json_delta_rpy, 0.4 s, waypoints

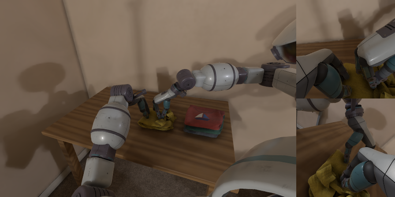R 735 -86 40, 0 5 -100, 76 65 3, 0, tips 21 52 153, 30 63 155, 6 60 154. L 801 -29 41, -21 -30 -93, -82 57 1, 18, tips 21 -38 153, 29 -77 155, 6 -77 154. Base. Camera 156 362 551, 74 -47 -48, -56 -83 -5

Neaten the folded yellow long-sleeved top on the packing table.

{"right": {"position": {"x": -4.3, "y": -2.5, "z": 13.1}, "rotation": {"roll": 0.0, "pitch": 0.2, "yaw": 0.0}, "thumb": {"thumb_x": 2.2, "thumb_y": 16.4, "thumb_z": -5.7}, "index": {"index_x": -1.3, "index_y": -12.9, "index_z": -5.0}, "middle": {"middle_x": 0.3, "middle_y": -3.1, "middle_z": -1.9}}, "left": {"position": {"x": 0.1, "y": -0.1, "z": -0.6}, "rotation": {"roll": 0.0, "pitch": 0.0, "yaw": 0.2}, "grip": 0.16, "thumb": {"thumb_x": 0.0, "thumb_y": -0.5, "thumb_z": 0.1}, "index": {"index_x": 0.8, "index_y": -0.3, "index_z": 0.3}, "middle": {"middle_x": -0.1, "middle_y": -0.6, "middle_z": 0.7}}, "base": {"forward": -0.1, "left": 0.2, "turn_left": 0.0}}
